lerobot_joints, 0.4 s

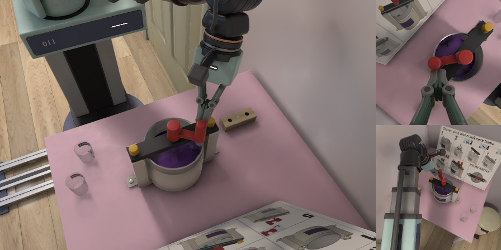R joints -26 105 61 60 -22 -97 69, 617 182 1024, 27 -28 -92, -74 -68 -1, 0. Torso joints 594. Camera 892 12 1479, -49 24 -84, 41 91 3
{"j1.pos": -25.9, "j2.pos": 104.9, "j3.pos": 60.9, "j4.pos": 60.5, "j5.pos": -21.9, "j6.pos": -97.0, "j7.pos": 69.2, "grip.pos": 0, "t1.pos": 594.1}

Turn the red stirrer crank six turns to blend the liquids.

{"j1.pos": -24.1, "j2.pos": 104.6, "j3.pos": 68.3, "j4.pos": 67.9, "j5.pos": -21.5, "j6.pos": -95.8, "j7.pos": 67.7, "grip.pos": 0, "t1.pos": 594.1}
